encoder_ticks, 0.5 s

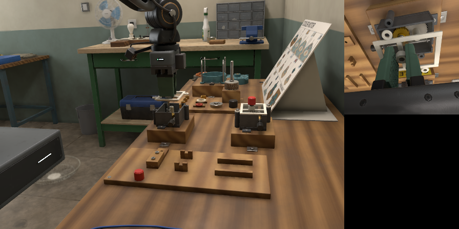R joints -44 31 94 0 55 44, 409 340 123, 0 0 -100, -1 100 0, 14. Torso joints 483. Base. Camera 621 -396 308, -25 92 -31, 97 25 -5
1544,2400,3121,2045,2672,2545,14,483,0,0,2048

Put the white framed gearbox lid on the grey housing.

1546,2414,3123,2049,2661,2540,0,483,0,0,2048
